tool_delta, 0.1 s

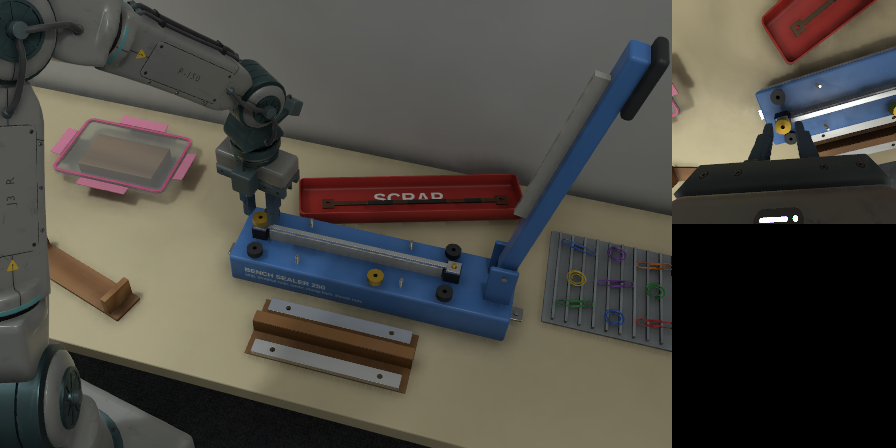R -97 840 769, 0 100 1, 89 0 -46, 30. Base. Camera 951, 1 75 66, 100 -2 0

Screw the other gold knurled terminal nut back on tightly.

R500521493499499454500 B500500500
